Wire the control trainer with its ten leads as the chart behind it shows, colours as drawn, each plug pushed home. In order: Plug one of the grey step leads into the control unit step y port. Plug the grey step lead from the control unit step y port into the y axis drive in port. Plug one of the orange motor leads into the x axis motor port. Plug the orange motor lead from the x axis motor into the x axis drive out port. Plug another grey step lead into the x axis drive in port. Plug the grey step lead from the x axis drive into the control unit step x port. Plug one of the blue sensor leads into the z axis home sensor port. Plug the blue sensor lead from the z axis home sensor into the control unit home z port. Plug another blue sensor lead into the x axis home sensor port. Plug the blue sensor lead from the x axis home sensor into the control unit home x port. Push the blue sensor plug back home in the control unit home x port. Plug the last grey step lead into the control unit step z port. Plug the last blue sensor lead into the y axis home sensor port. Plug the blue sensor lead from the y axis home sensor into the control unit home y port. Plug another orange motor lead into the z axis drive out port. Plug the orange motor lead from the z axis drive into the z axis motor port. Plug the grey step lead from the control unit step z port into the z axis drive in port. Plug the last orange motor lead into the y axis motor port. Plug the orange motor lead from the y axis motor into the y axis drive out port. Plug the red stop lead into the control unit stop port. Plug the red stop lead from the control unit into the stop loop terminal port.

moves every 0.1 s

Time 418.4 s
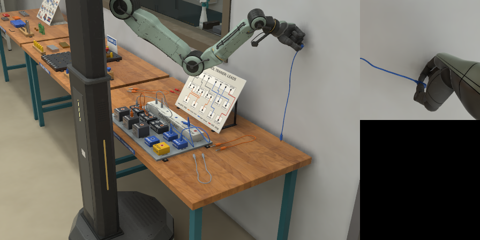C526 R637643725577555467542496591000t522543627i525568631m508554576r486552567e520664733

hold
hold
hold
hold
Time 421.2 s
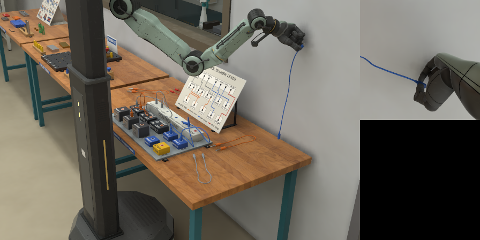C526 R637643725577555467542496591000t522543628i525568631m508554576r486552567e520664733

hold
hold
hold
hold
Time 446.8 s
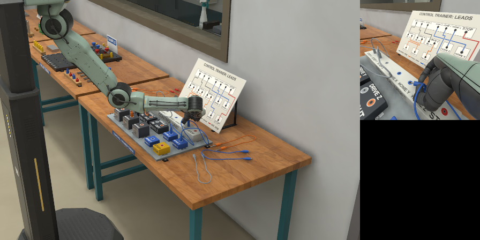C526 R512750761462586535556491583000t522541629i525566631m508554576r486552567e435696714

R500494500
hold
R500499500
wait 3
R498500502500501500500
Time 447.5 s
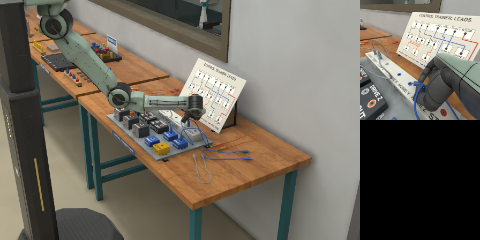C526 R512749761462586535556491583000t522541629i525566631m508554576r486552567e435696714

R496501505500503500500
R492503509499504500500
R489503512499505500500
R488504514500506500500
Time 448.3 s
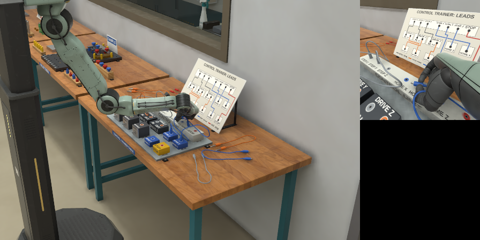C526 R505751771468586540568492573000t522541629i525566631m508554576r486552567e420705717

R493506508500504500500t501511495i502490494
R496507504t502512494i502488493
R498508502
R499507501
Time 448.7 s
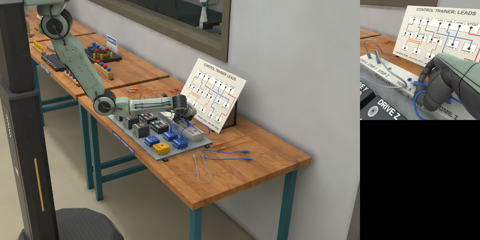C526 R503754773469586541570492571000t522541629i525566631m508554576r486552567e417706718

R499504500
hold
hold
Rt501511495i501490494m500500501r500500501
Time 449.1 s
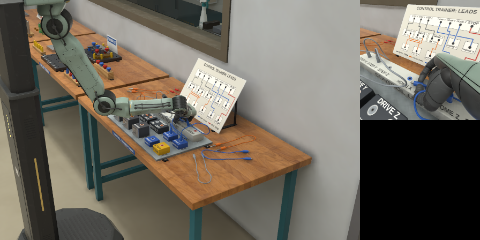C526 R503755773469586541570492571000t523541629i526566631m508554576r486552567e417707718

Rt500502498i500500497m500499505r500498504
Rt500489500i498515499m500499507r500499507
Rt499483501i497521499m500498510r500498510
Rt500483501i497520500m500500507r500499507
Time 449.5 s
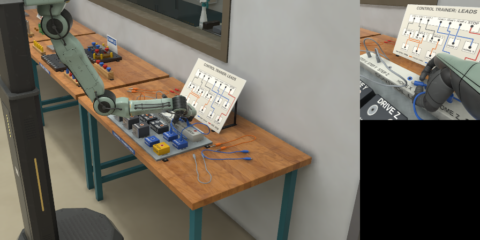C526 R503755773469586541570492571013t522534628i523580630m508553583r487550575e417707718

Rt500486501i498510500m500500506r500498505
Rt500490500
Rt500492500
hold
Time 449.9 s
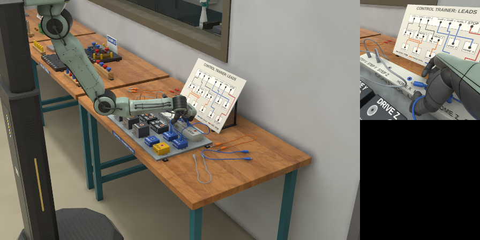C526 R503755773469586541570492571031t522521628i522589630m508553589r487548579e417706718

R499501501
Rt500499500
R499500500
R499499500t500501500
R499498500500501498500t502502500
R499497500498501497500t503502500
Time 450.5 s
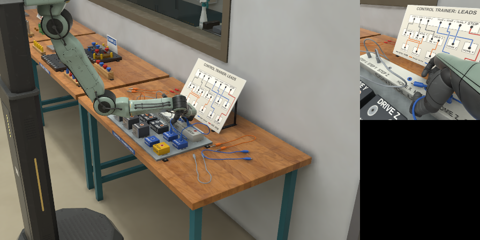C526 R503755773469586541570492571031t521521628i522589630m508553589r487548579e417707718

R498495500496500496500t503502500
R497493499494501494500
R497492498493501493500t501501500
R496492497494501493500
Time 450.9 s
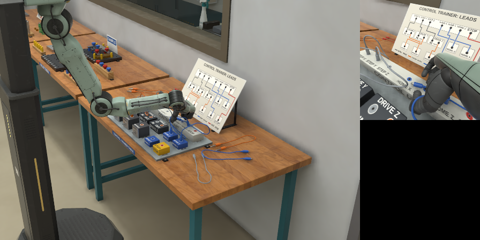C526 R502752772477591534570492571028t523524628i522589630m508553589r487548579e413708718

R495493495496501495500
R494494493497501497500
R493496491t502499501
R493496490
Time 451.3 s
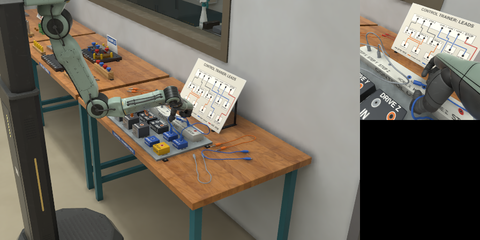C526 R500750768482594530570491571028t523524628i522589630m508553589r486548580e408710718

R493496490
R494497491
R496497494t501499500
R497498496
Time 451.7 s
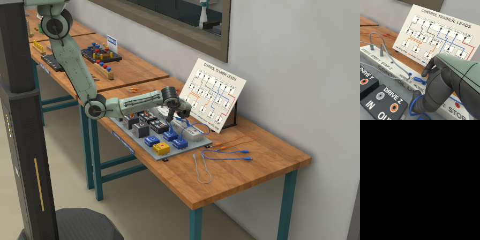C526 R498748765482594530570491571028t523524629i522589630m508553589r486548580e406711716

hold
hold
Rt501498500
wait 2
R501499499t500497502i500501502
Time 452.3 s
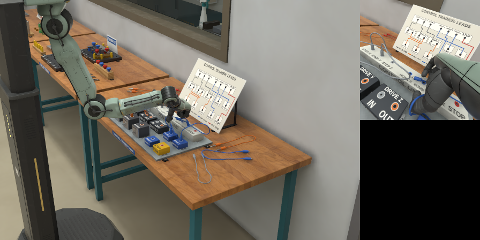C526 R498748765481594530570491571029t523523629i522590630m508553589r486548580e406711716

R502499500499500500500t495493510i499504507
R503498501498500499500t492488515i498506512
R504498503497501498500t494489515i498510516
R505498503496501498500t499494509i499510512r500501500
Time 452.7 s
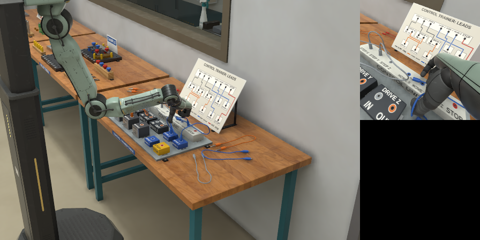C526 R499748765483595526570493571047t516510646i519601647m508553589r486548580e407711717

R505498503496500499500t504495504i500506505
R505497503497500499500t505491502i500509501
R505498503497501498500t503490501i500511500
R505498504496500498500t503490500i500510500
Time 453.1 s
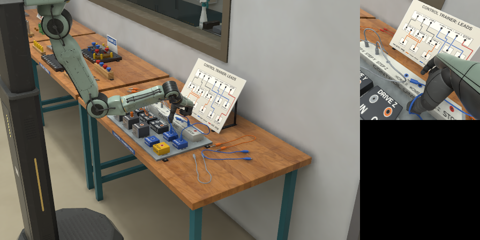C526 R502747766485597521570495571063t521501649i519613650m508553589r486549580e408710718

R505498504496500498500t499492499r500499500
R505498503496500499500
R505497503497500499500t498496500
R506497503497500498500t499499500
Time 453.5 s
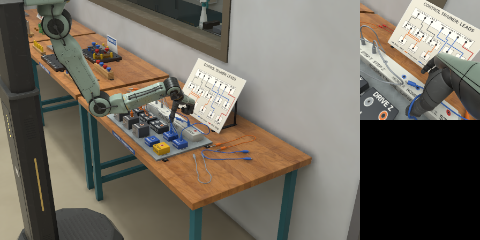C526 R504746768487598516570498571071t519493648i519616650m508553589r486548580e411709720

R505498503496501498500t500502500
R505498503496501498500t500503500
R504498504497500499500
R503499503498500499500
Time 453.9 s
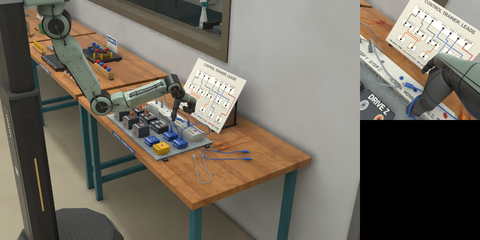C526 R506745769489599511571500571069t519496648i519616650m508553589r486548580e412708721

R503499501
R501499500499500500500
hold
R500500500
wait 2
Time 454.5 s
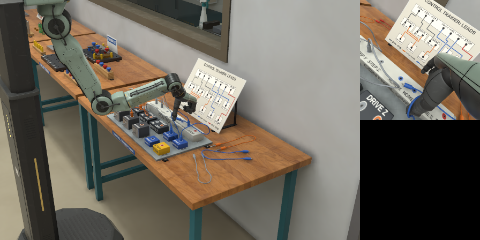C526 R507745769489599510571500571069t519496648i519616650m508553589r486548580e413708722

R501499499
R502498497
R503497494
R504497492
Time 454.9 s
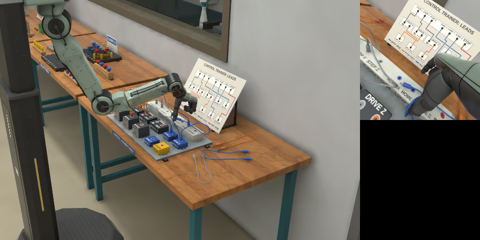C526 R508744768490599510571500571069t519496648i519616650m508553589r486548580e414708721

R505495492
R505492493
R503488495
R502486497
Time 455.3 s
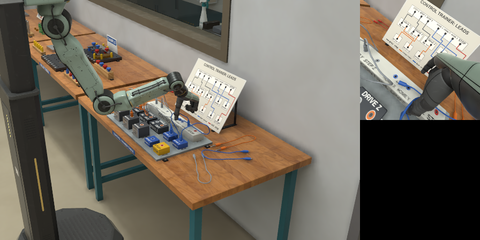C526 R510741765490599510571500571069t519496648i519616650m508553589r486548580e416707721

R501485498
R501485499
R501486499
R501487499
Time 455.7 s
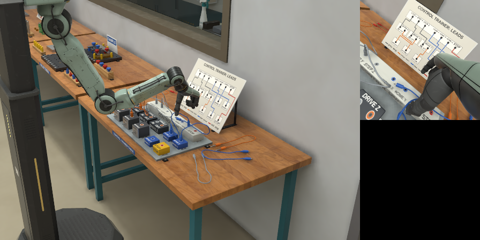C526 R510735764490599510571500571069t519496648i519616650m508553589r486548580e418706721

R500490499500500500500
R500493499
R500496500
hold
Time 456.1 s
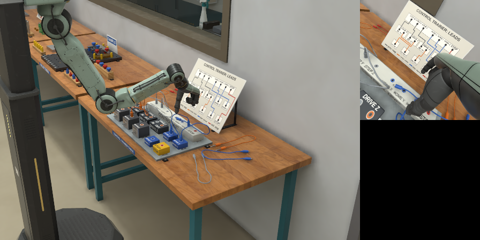C526 R510731763490599510571500571069t519496648i519616650m508553589r486548580e419706721

R500500500
hold
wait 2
R499501501501500500500t500505500i500495500
R498502503502499501500t500509500i500492500
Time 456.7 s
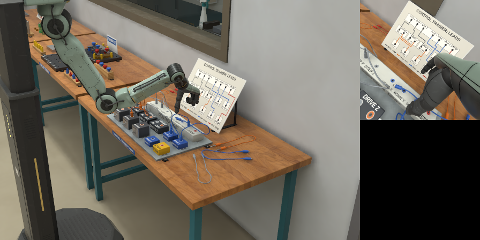C526 R510731764490599511571500571067t519498648i519614650m508553589r486548580e419706721

R497503505503499502500t500511500i500490500
R496503507504499503500t500510499i500490498
R494504508505498504500t500510494i500489492
R494504508505498504500t501511487i501490487
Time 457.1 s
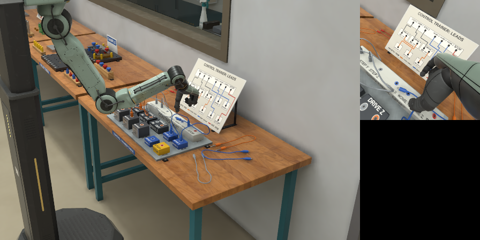C526 R508733767485598516569499572045t520512647i519599647m508553589r486548580e419706720

R494504508505498504500t502511482i502491484
R494505508506498503500t501506488i502492489
R494505507506498503500t501506493i502491494
R494504507505498504500t501507498i502490499
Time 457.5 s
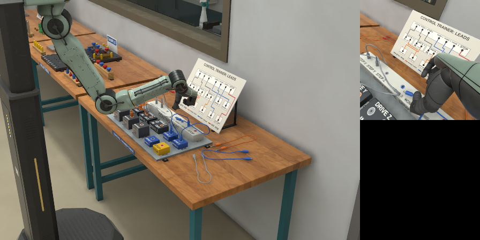C526 R505735770479595523567497574027t521523630i522587630m508553589r486548580e418706720

R494504508505498504500t501509499i501490500
R495505508505499504500t500507499i500495500
R496507506505499503500t500505500i500496500
R497508503505499503500t500504500i500499500
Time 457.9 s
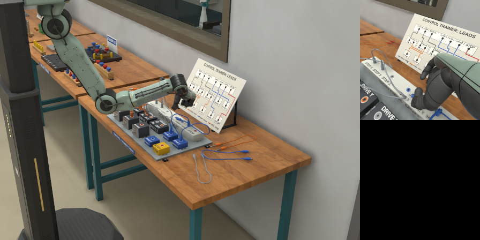C526 R502737774473592529565495576013t522533629i523578630m508553589r486548580e418706720

R499509500504499502500t500498499i500496499m500500499r500500499
R501511499503499501500t500498500i500499500m500500501r500501500
R501512498502499502500t500501500r500500501
R502512497502499502500t500504501r500500501
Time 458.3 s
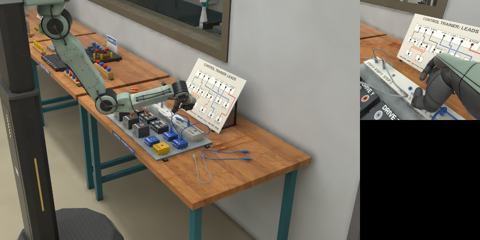C526 R502742774470589533564493576012t522533629i524576630m508553590r486549580e419705719

R502511498502499501500t500501500i500499500
R501512498502499501500t501504498i501495498m500500497r500500498
R501512497502500502500t500501500i500501500m499500500r500500499
R502512497503500502500t500501500i500502500
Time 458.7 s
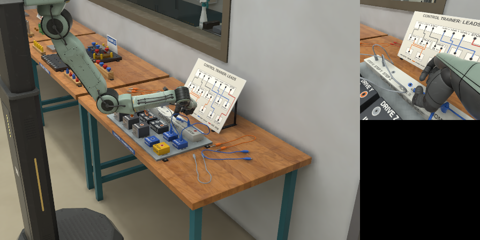C526 R503747773467587536563493577007t522537628i524573629m508553588r487548579e421705718

R502512498m500500501r500500501
R501511498502499501500
R501510499
R501511499
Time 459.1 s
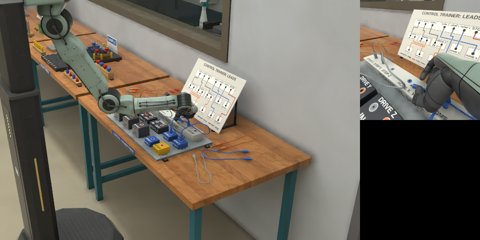C526 R504752772465586538563491577009t522536628i524576630m508553589r487548580e423704718

R500511499500500500500
R500509500
R500506500
R499504500t500501501
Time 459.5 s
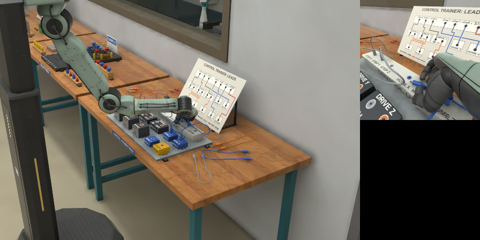C526 R504755772465585538563491577009t523536628i524576630m508553589r487548580e423703718

R499504500
Rt499500501
hold
Rt498499501
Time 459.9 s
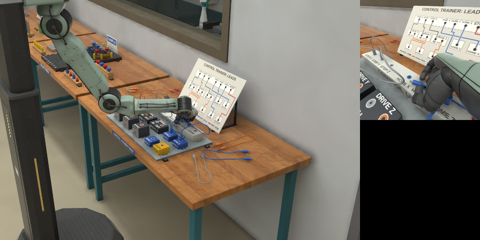C526 R504755772465586538563491577008t523537628i524576630m508553589r487548580e423703718

hold
Rt498499502
R499503501
R499502501t497498502
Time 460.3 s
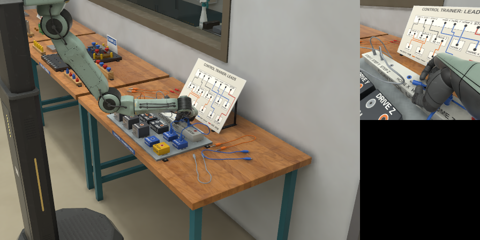C526 R504755772465586538563491577008t523537629i524576630m508553589r487548580e423703718

R498501502
hold
R498503501
R498504501
R498505501
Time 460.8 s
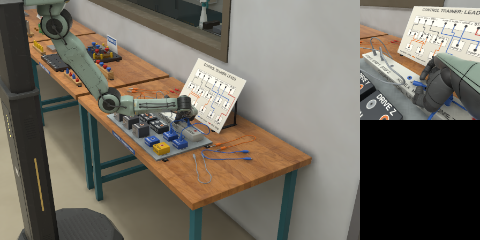C526 R503755772465586538563491577008t521537629i524576630m508553589r487548580e423704718

hold
Rt499498501
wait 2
Rt500502501i500498501
Rt500504501i500496501
Ri500495500
Rt500502500i501494499
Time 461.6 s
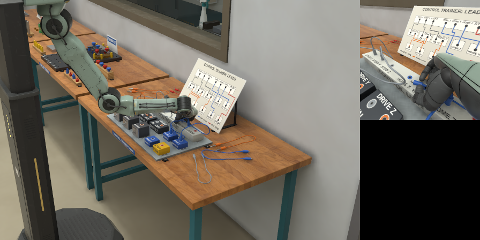C526 R503755772465586538563491577003t523540628i524573631m508552589r487548580e423704718

Ri501495500
Rt500501500i501495500
Rt500502501i499500500
Rt499500500i500498499
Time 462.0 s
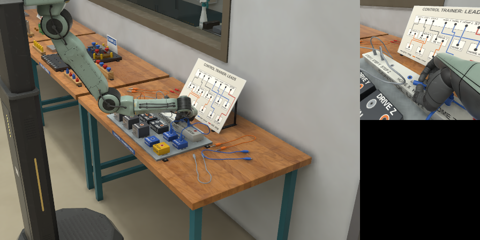C526 R503755772465586538563491577000t523541628i525568631m508552589r487548580e423704718

R499503501t500502499i501496498m500500497r500500497
Rm500500496r500500496
Rt500503500m500500496
Rm500500496r500500497
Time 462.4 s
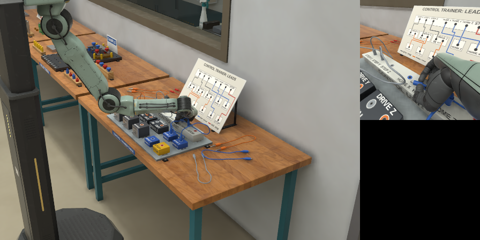C526 R503756772465586538563491577000t523541627i525567630m508553586r487548576e423704718

Rm500500496r500500497
Ri500496499m500500496r500500497
Rm500500496r500501497
R499502501t500505498i501494497r500501497
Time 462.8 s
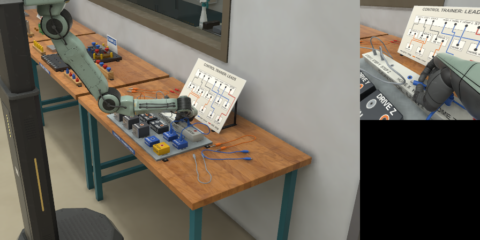C526 R503756772465586538563491577000t523541628i525567631m508553580r487549572e423704718

R499501501t500510496i502490495m500501498
R499499501t500511495i502489494m500501498r500501498
R499496501m500501498r500501498
R499493500t501509497i502492496m500500498r500501498
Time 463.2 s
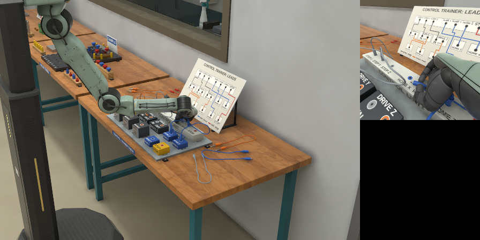C526 R503755773465586538563491577000t522541628i525567631m508554578r486550569e422704718

R500491500t500505498i501494497m500500498r500501498
R500490500
R500490500r500501499
R500491500t500506498
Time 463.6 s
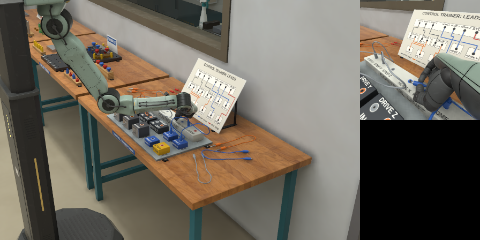C526 R503751772465586538563491577000t522541629i525567631m508554576r486551567e422704718

R500493500
R500495500
R500497500
hold
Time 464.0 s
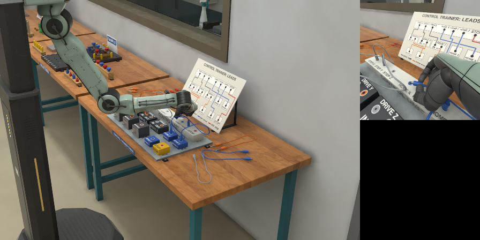C526 R503748772465586538563491577000t522542629i525567631m508554576r486552567e422704718

hold
R500496500
R500490500t501507497i501492496
R500482500t501508497
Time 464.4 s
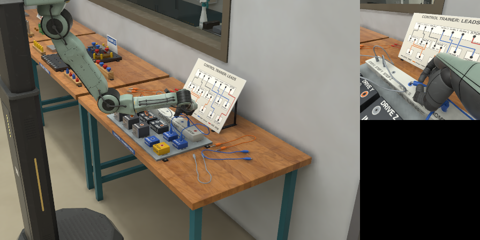C526 R503746772465586538563491577000t522542629i525567631m508554576r486552567e422704718

R500474500i502492496
R500466500t501509496i502491495
R499460501t501510495i502489494
R498458503500499500500t502512494i502488493
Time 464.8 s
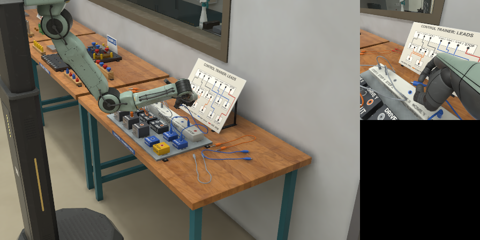C526 R503732773465586538563491577000t522542629i525567631m508554576r486552567e423703718

R497461504500498498500t502513493i503487492
R496468506499497495500t502515493i503485491
R496475507498496492500t502516491i501484489
R496484506498494489500
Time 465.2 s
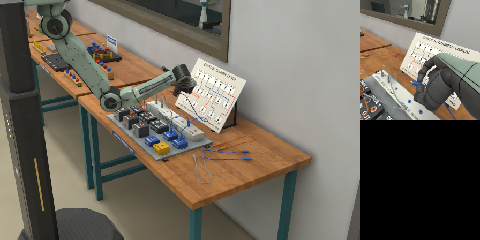C526 R502717775471589535559488580000t521542629i527566632m508554576r486552567e424703719

R496492505498493486500t503515492i501485490
R497497505497492485500t503510495i502489494
R497498504497492485500t502507497i501492496
R497499503497492484500i501492495
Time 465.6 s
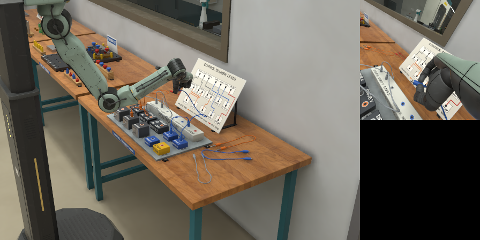C526 R501715776488595529546479586000t522542629i524566632m508554576r486552567e421704720

R497499503497492484500
R498499503497493484500
R498500503497493484500
R497500503497492484500
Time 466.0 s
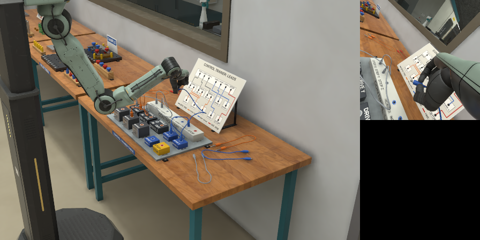C526 R501715778509596525529474592000t522542629i525566632m508554576r486552567e416707721

R497500503497492484500
R497500503497492484500
R497501503497493484500
R498501503497493484500
